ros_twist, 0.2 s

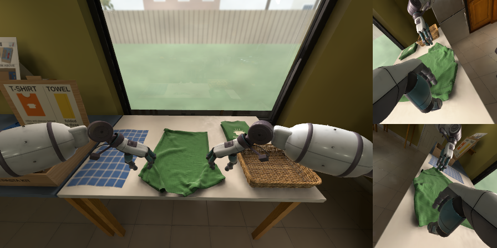R 610 -165 64, 0 1 -100, 23 97 1, 45, tips 21 25 153, 30 91 155, 6 91 154. L 616 218 60, -1 -1 -100, -20 98 -1, 45, tips 21 -25 153, 29 -90 155, 6 -91 154. Base. Head 0 35. Camera 233 0 581, 82 0 -57, 0 -100 0

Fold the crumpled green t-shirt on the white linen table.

right_twist: {linear: {x: -0.004, y: 0.000, z: -0.036}, angular: {x: 0.00, y: 0.00, z: -0.04}}
right_gripper: {position: 0.045}
right_thumb: {thumb_x: 0.000, thumb_y: 0.000, thumb_z: 0.000}
right_index: {index_x: 0.000, index_y: 0.000, index_z: 0.000}
right_middle: {middle_x: 0.000, middle_y: 0.000, middle_z: 0.000}
left_twist: {linear: {x: 0.000, y: 0.001, z: -0.033}, angular: {x: 0.04, y: 0.00, z: -0.04}}
left_gripper: {position: 0.045}
left_thumb: {thumb_x: 0.000, thumb_y: 0.000, thumb_z: 0.000}
left_index: {index_x: 0.000, index_y: 0.000, index_z: 0.000}
left_middle: {middle_x: 0.000, middle_y: 0.000, middle_z: 0.000}
cmd_vel: {linear: {x: 0.000, y: 0.000}, angular: {z: 0.00}}
head: {pan: 0.00, tilt: 0.00}
